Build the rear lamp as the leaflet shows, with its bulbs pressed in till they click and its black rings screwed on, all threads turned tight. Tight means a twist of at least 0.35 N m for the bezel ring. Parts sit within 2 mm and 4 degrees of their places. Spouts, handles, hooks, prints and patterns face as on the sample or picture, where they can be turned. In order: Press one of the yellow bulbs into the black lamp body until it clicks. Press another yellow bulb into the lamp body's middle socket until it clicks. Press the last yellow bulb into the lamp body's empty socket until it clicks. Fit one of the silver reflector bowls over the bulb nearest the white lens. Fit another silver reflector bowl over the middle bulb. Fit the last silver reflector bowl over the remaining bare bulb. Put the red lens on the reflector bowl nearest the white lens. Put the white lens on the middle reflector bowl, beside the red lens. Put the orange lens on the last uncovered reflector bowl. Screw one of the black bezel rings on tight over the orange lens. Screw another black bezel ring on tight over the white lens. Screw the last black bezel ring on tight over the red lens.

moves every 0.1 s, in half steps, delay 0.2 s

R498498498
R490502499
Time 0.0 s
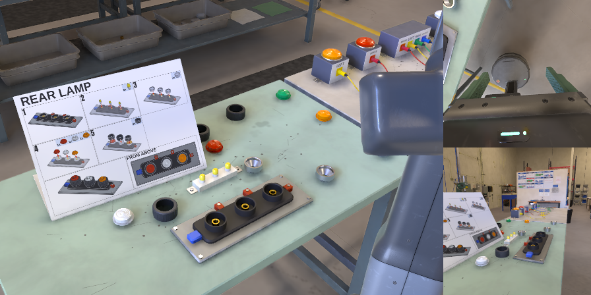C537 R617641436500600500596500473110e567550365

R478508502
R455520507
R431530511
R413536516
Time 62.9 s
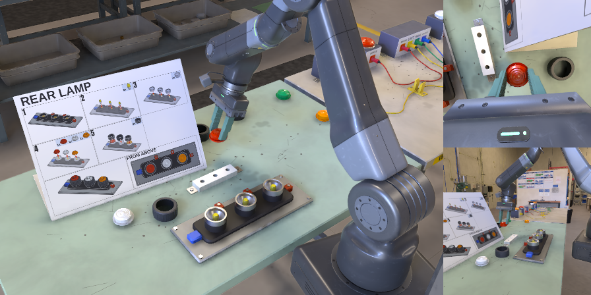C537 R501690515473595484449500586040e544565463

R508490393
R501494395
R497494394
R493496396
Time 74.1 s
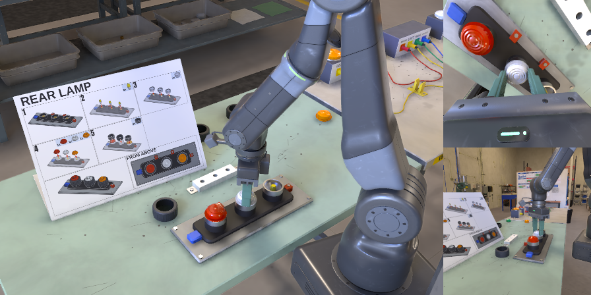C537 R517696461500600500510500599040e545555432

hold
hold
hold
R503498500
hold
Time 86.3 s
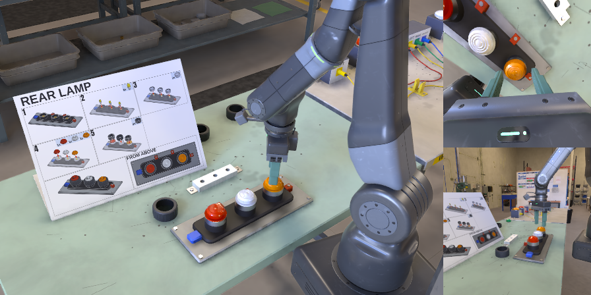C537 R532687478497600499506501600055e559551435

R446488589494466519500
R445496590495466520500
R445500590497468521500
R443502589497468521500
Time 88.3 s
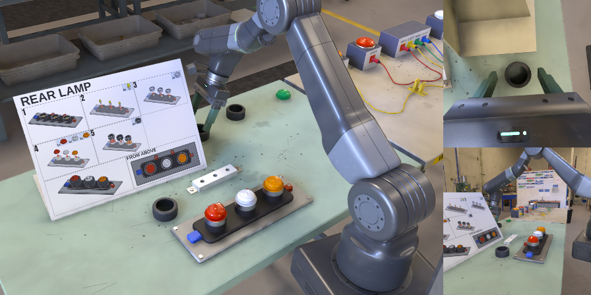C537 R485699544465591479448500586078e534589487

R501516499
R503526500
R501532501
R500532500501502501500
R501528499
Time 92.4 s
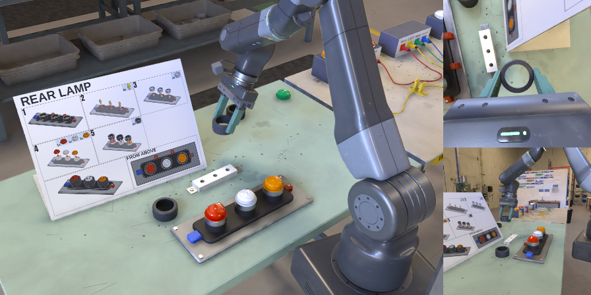C537 R506685516465591480449499586060e549565466

R562492408
R561494407
R561496407
R561500407
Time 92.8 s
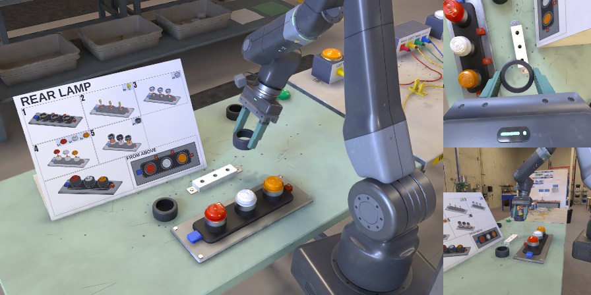C537 R519683497465591480449499586060e558556453

R557508411
R552514420
R536520443
R520524469
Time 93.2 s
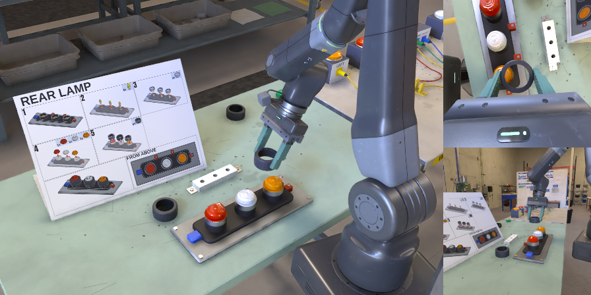C537 R531685478465591480449499586060e565552443

R507516490
hold
hold
hold
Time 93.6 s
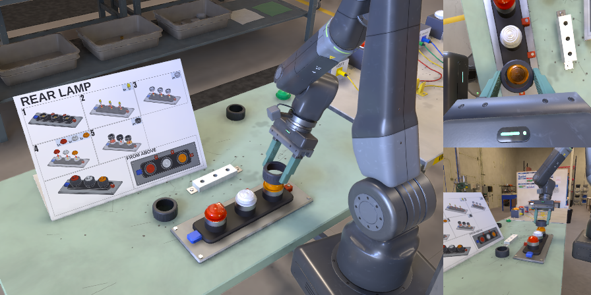C537 R534688474465591479449500586060e565552443

hold
R500500500
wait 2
R499508499501500499500
R499518499
R500528500
R500532500
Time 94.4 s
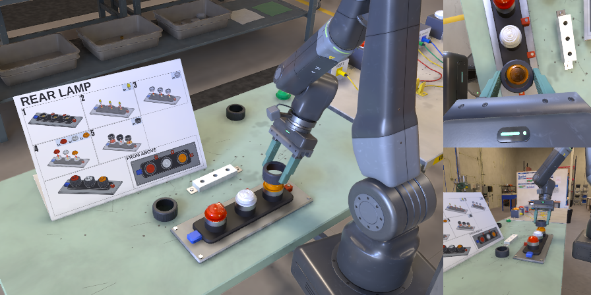C537 R533690474466592480449500586060e563553445

R501528499
R501524499
R501520499
R500518500
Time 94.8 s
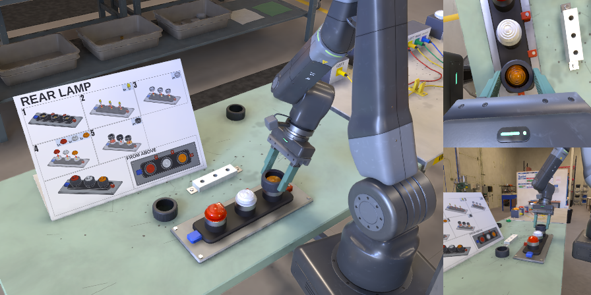C537 R533696474466592480449500586060e559556452

R501518499
R501516499
R500514500
hold
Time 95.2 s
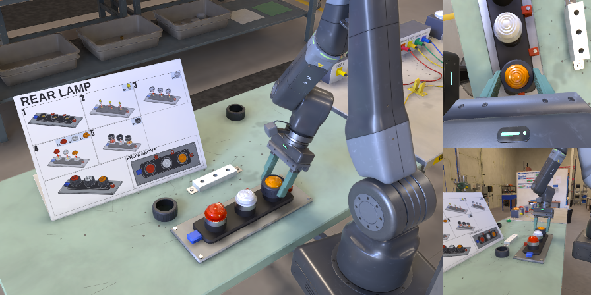C537 R534699474466592480449500586060e558557455

hold
R499508499
R499504499501500499511
R499502499
hold
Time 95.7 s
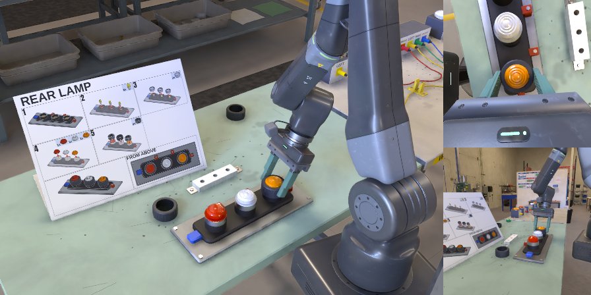C537 R534699474466592480449500586060e558557455

hold
R501500499501500499500
R504498498507500487500
R504498501514500475500
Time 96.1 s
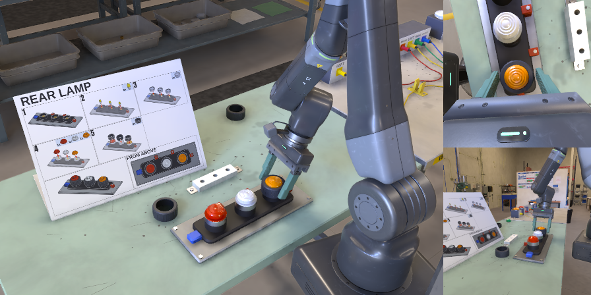C537 R533700474466592480449500586071e557557455

R503498500520498469500
R503498500521500468500
R501500501518500468500
R501500501519496471500
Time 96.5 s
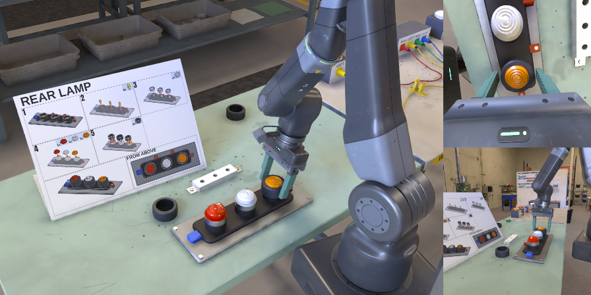C537 R534699474486599492448500586071e553555446

R501500501513476482500
R501498501505450494500
R503498500500426500500
R503500500500410500500
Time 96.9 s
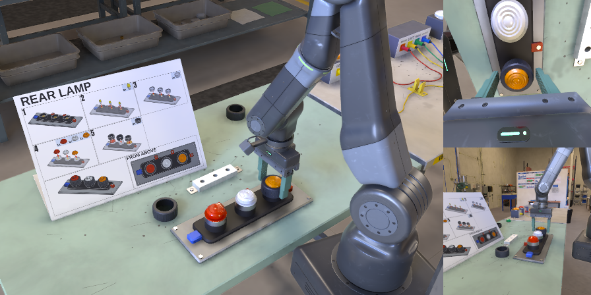C537 R534699475500600500433500574071e549555442

R503500500500402500500
R501500499500400500500
R500500500500400500500
R501500499500402500500
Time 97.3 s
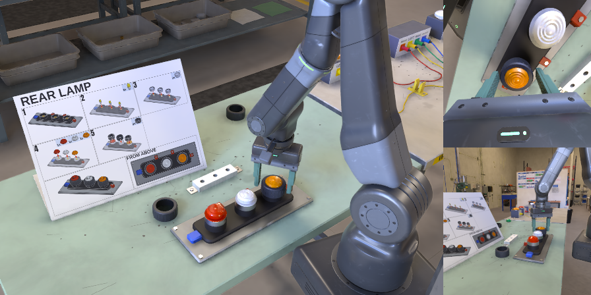C537 R534699475500600500401500514071e549555442

R503498500500416500500
R503498500500434500500
R500500500500462500500
hold
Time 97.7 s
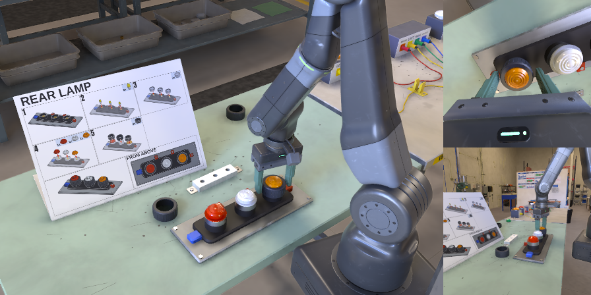C537 R534699475500600500412500453071e549555442

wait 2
R503498500500500500485
hold
R501500499
hold
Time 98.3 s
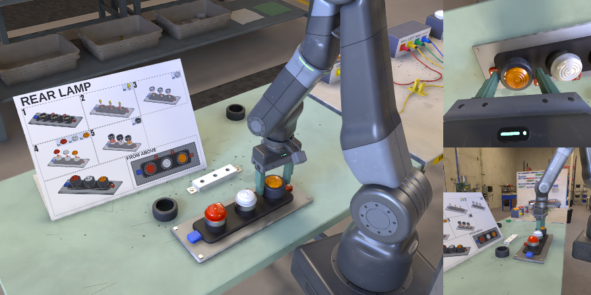C537 R534699475500600500415501448071e549555442

hold
R500500500499500501493
hold
hold
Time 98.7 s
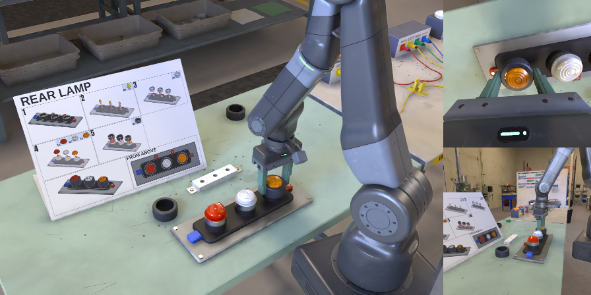C537 R534699475500600500414501448060e549555442

R500500500500526500500
R501500499500554500500
R501500499501580501500
R501500499501598501500
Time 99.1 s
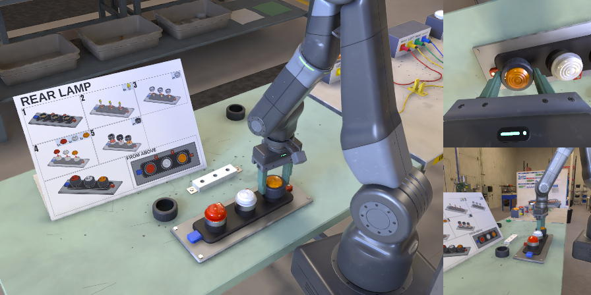C537 R534699475501600500409501459060e549555442

R501500499501608501500
R501500499501608501500
R501500499501608501500
R500500500501608501500
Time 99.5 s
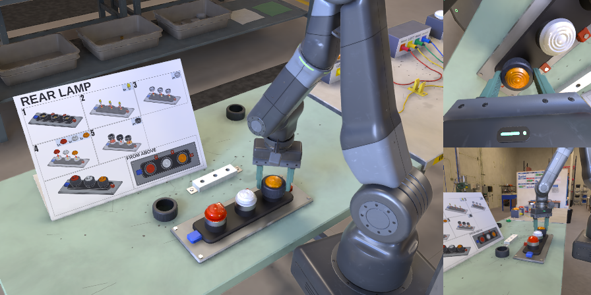C537 R534699475501600500405500530060e549555442

R500500500501610501500
R500500500501610501500
R500500500501608501500
R500500500501608501500
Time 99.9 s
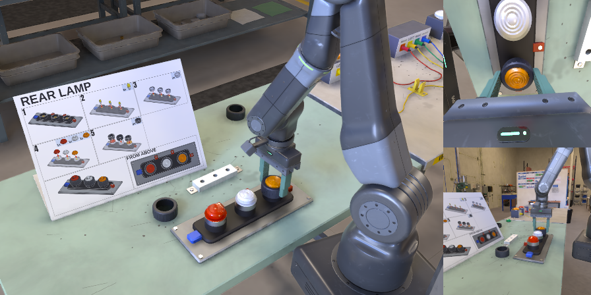C537 R534700475500600500456500590060e549555442

R501502501503608500500
R501502501503608500500
R501502501503610500500
R501502501501610499500
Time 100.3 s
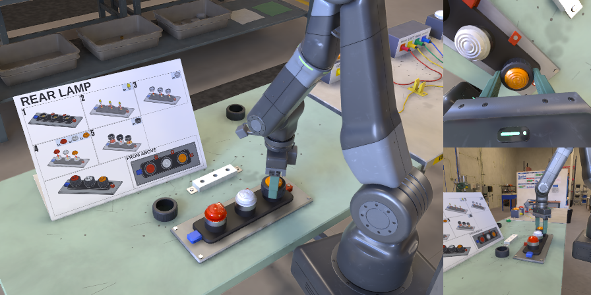C537 R534700475500600500533500594060e549556443

R501502501501608499500
R501502501501608499500
R501502501501608499500
R501502501501608499500
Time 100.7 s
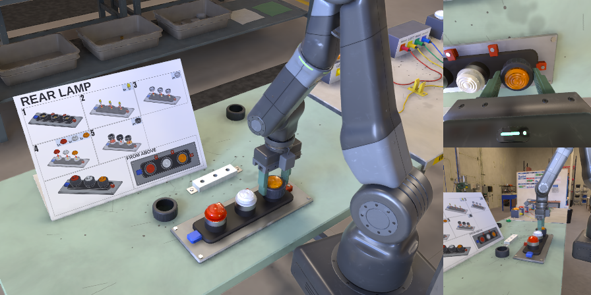C537 R534700475500600500591501542060e549556443

R501502501501610499500
R501502501500610500500
R503502500500608500500
R503502500500608500500
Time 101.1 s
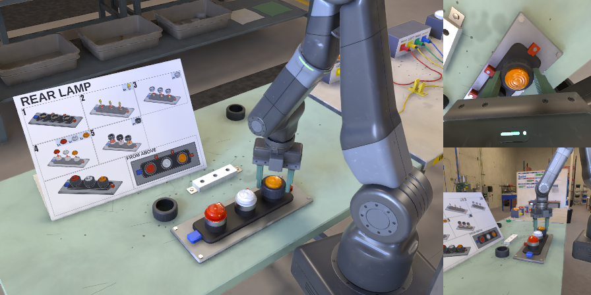C537 R534700475499600500593501463060e549556443

R503502500500608500500
R503502500500608500500
R503502500500610500500
R503502500500606500500
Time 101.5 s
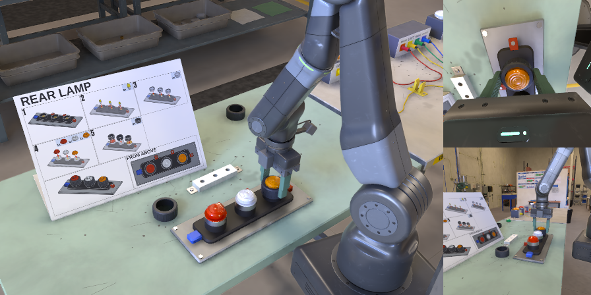C537 R534700475500600501538501408060e548556442

R503502500500590500500
R503502500500568500500
R503502500500538500500
hold
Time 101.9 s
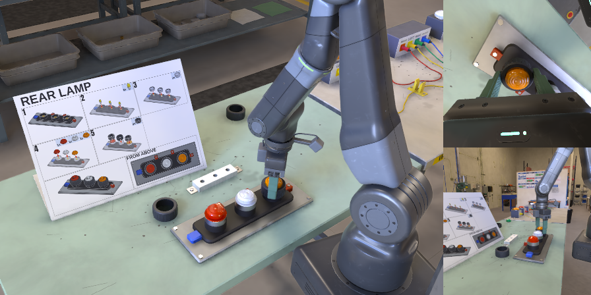C537 R534700475500600501469501405060e548556443

hold
hold
R503502500500500500511
hold
hold
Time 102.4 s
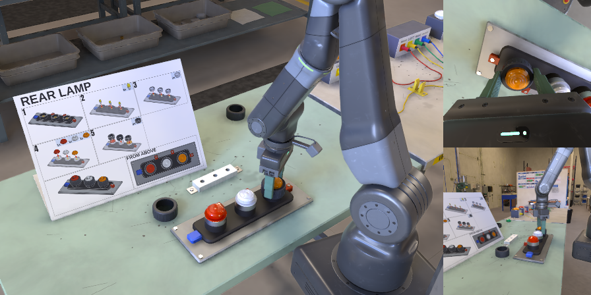C537 R534700475500600501458501409060e548556442

hold
hold
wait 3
R500500500500474500500
R500500500500446500500
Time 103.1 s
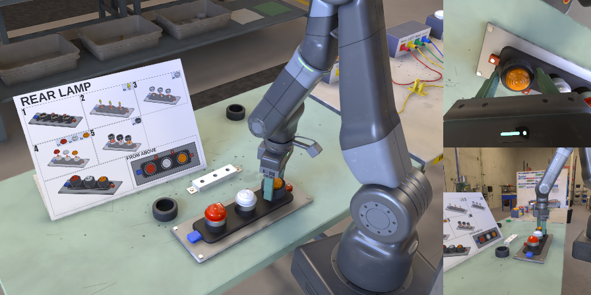C537 R535700475500600501458501409071e548556443

R500500500500418500500
R501498499500400500500
R501498499500392500500
R501500499500390500500
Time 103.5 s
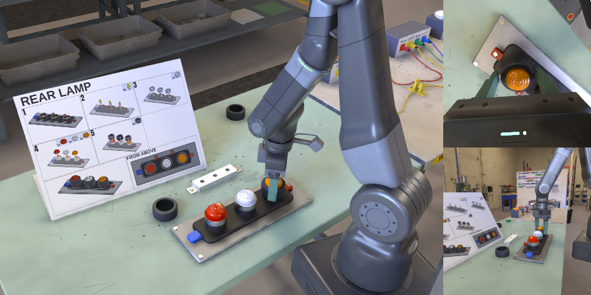C537 R534700475500600501503501400071e548556443

R501500499499390499500
R501500499499390499500
R500498500500390500500
R501498501500390500500
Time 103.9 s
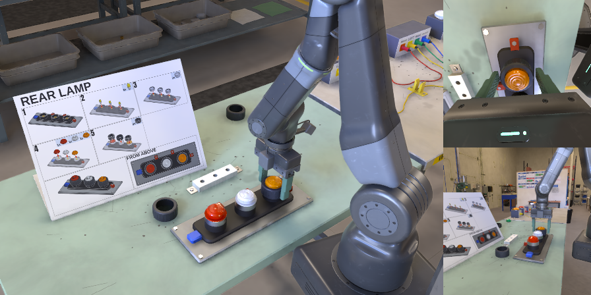C537 R534700475500600500574500433071e548556443

R503498500500390500500
R501500499500390500500
R500500500500390500500
R500500500500390500500
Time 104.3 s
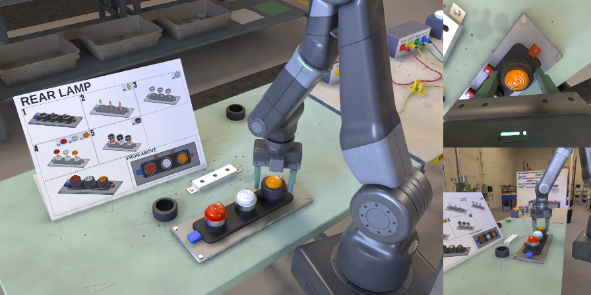C537 R535700475500600500600500509071e548556443

R501500499500390500500
R501500499500390500500
R503498500500390500500
R501498501500390500500
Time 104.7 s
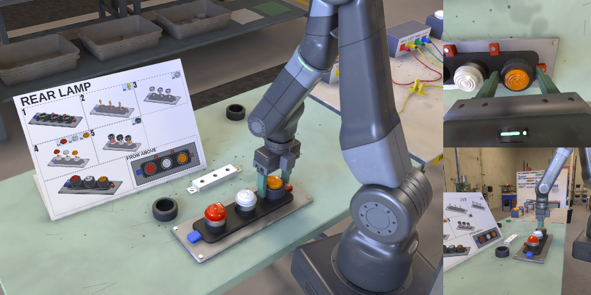C537 R534700475500600500562500578071e548556443

R500498500501388499500
R501500499501388499500
R501500499500390500500
R503500500500390500500
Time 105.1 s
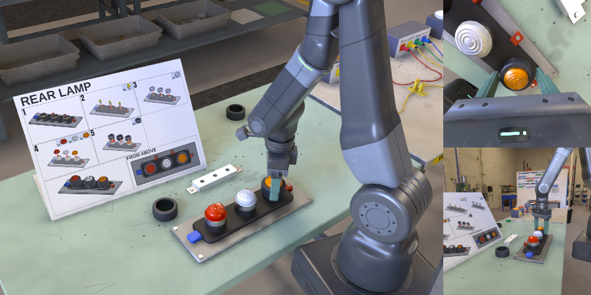C537 R534700475500600501485500599071e548556443

R500498500500390500500
R501498499500390500500
R500500500500390500500
R501500499500390500500
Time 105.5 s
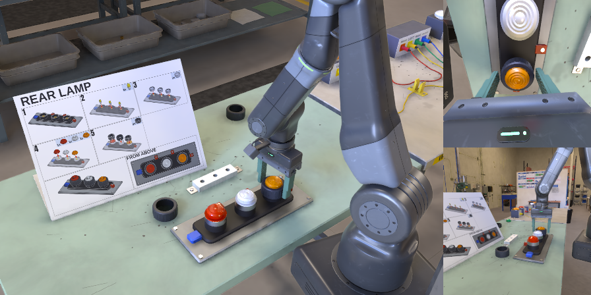C537 R534700475500600500418500557071e548556443

R500498500500390500500
R503498500500394500500
R503500500500410500500
R501500499500432500500
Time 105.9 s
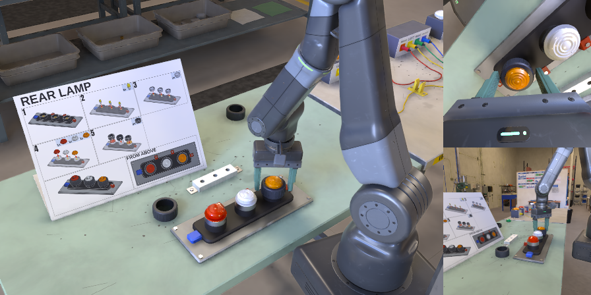C537 R534700475500600500402500479071e548556443

R500500500500462500500
hold
hold
hold
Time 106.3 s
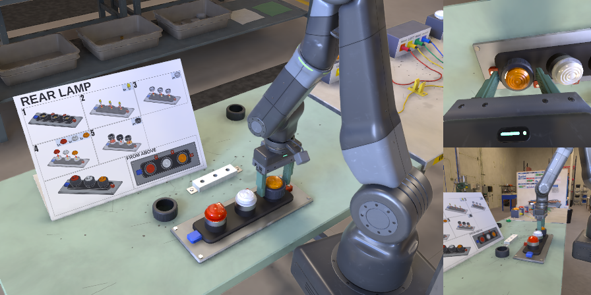C537 R534700475500600500419500441071e548556443

R501498499500500500485
hold
hold
hold
R503500500500500500492
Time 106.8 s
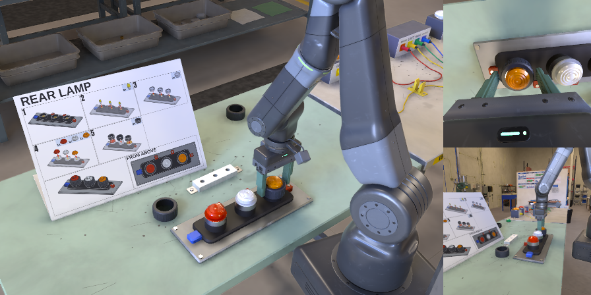C537 R534700475500600500419500441062e548556443

hold
hold
R501500499500500500504
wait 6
R503500500500526500500
R501500499500554500500
R501500499500580500500
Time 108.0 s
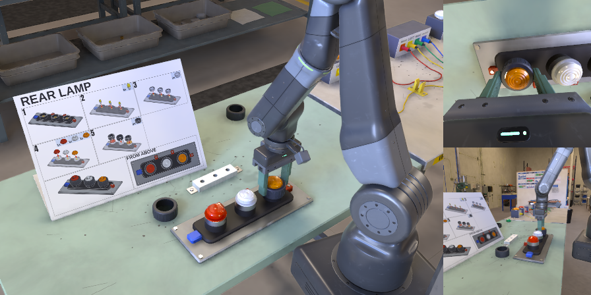C537 R534700475500600500418500443060e548556443

R501500499500596500500
R501500499500604500500
R501500499500606500500
R501502499500606500500
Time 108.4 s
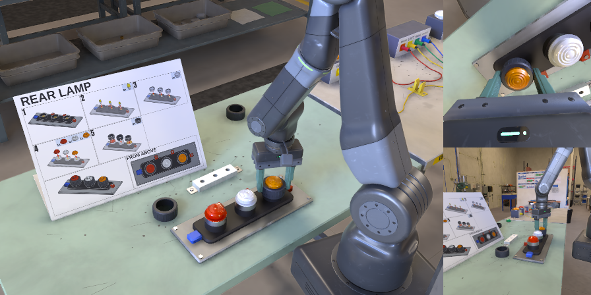C537 R534700475500600500400500500060e548556443

R501502499500606500500
R501502499500608500500
R501502499500608500500
R501502499500606500500
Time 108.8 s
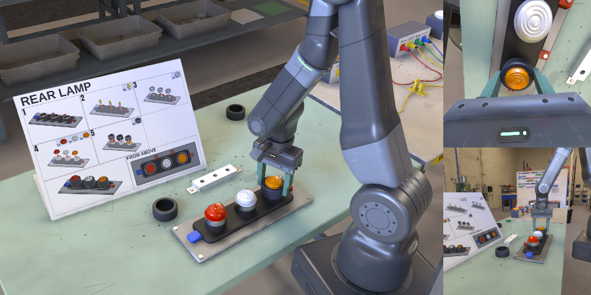C537 R534700475500600500430500571060e548556443

R501502499500606500500
R501502499500606500500
R501502499500606500500
R501502499500606500500
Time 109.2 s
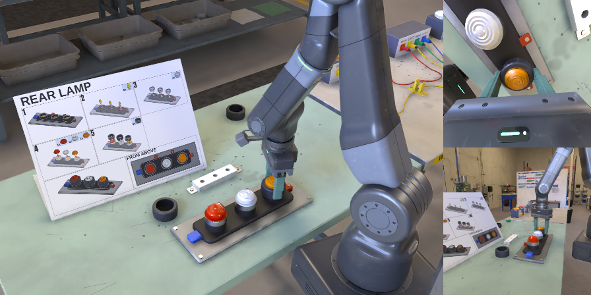C537 R534700475500600500501500600060e548556443

R501502499500608500500
R501502499500608500500
R501502499500608500500
R501502499500614500500
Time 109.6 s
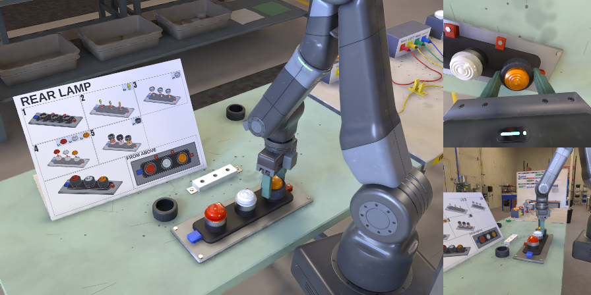C537 R534700475500600500571500571060e548556443

R501502499500618500500
R501502501500624500490
R501502501499620501500
R501502501500608500490
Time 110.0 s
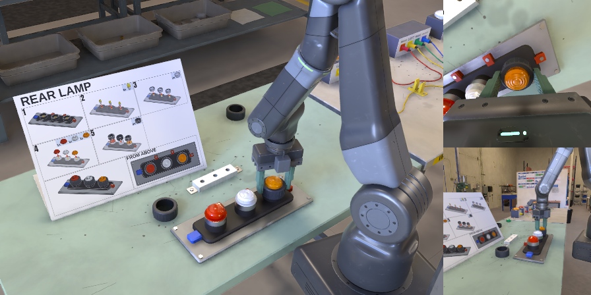C537 R534701474500600500600500505060e548556443

R501502501500592500500
R501502501500580500500
R501502501500568500500
R503502500500546500500
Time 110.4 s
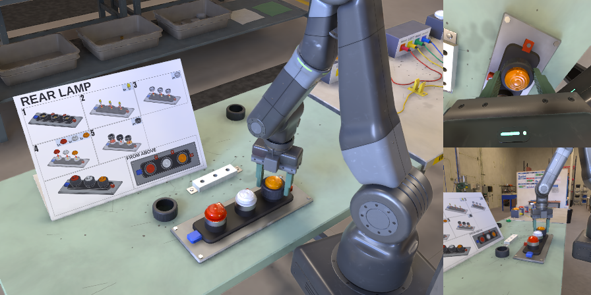C537 R534701475500600500585500447061e548556443

R501502499500524500504
hold
hold
hold
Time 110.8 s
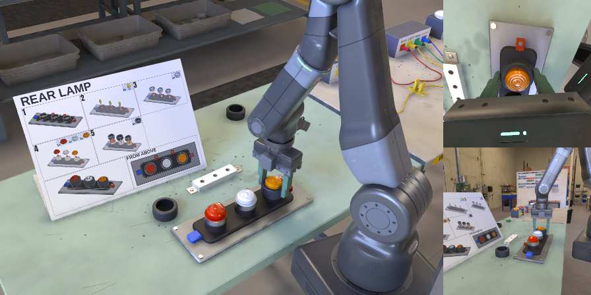C537 R534701475500600500574500433059e548556443

hold
R501502499500516500515
hold
hold
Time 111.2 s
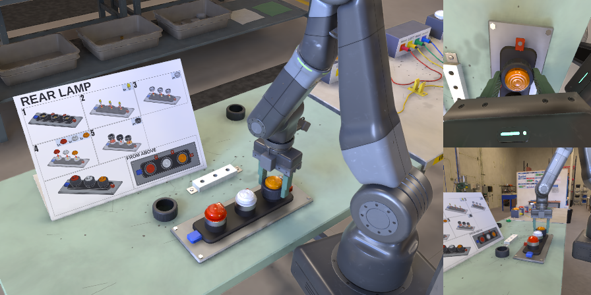C537 R534701475500600500572500430074e547556443

R501498501
hold
hold
hold
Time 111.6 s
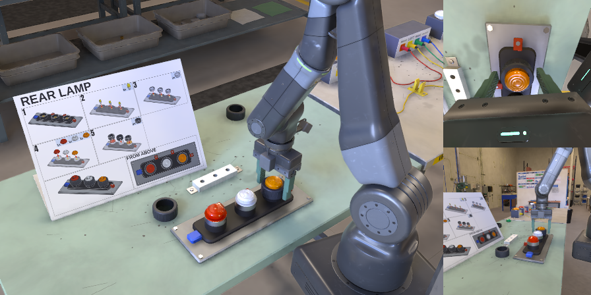C537 R535701475500600500569500428074e547556443

R501484499
R501468499
R501444501
R499428507500498500500
R494432533500488500500
